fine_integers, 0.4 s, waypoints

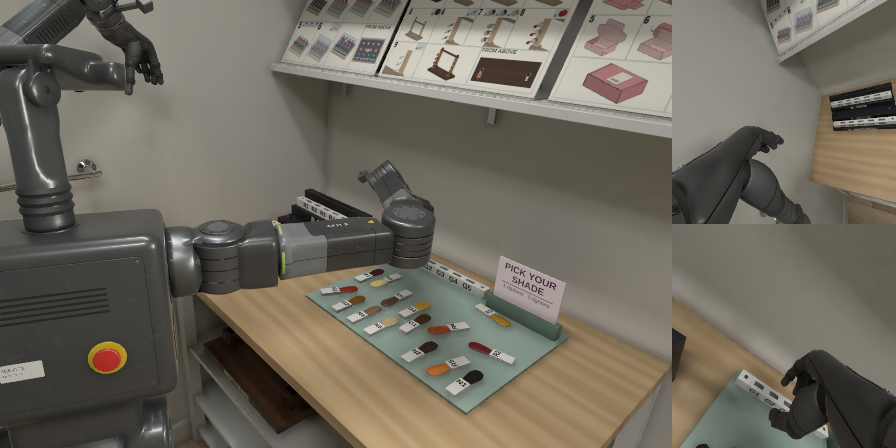R 388 -761 130, 5 -15 -99, 34 -93 16, 21, tips 15 22 124, 15 72 125, 6 44 74, -10 40 66, -21 39 60. L 511 -123 508, 7 -4 -100, -86 50 -8, 96, tips 15 12 123, 21 -106 124, 4 -106 125, -13 -107 122, -28 -104 102. Base. Camera -660 -179 650, 87 -30 -39, -31 -95 3
38786,-76086,13005,29404,5233,336,2091,1492,2182,12420,1505,7193,12486,621,4353,7419,-979,3988,6649,-2145,3880,5968,51130,-12288,50806,-15485,26838,-1026,9600,1506,1198,12309,2109,-10565,12424,398,-10619,12530,-1253,-10690,12154,-2813,-10439,10221,0,0,0

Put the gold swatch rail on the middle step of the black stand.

33470,-84022,6395,29695,5333,236,2112,1507,2199,12420,1492,7200,12483,613,4353,7430,-982,3983,6642,-2125,3876,5973,51126,-12278,50812,-15482,26835,-1024,9600,1506,1197,12309,2109,-10565,12424,398,-10619,12530,-1253,-10690,12154,-2813,-10439,10221,2,5,1
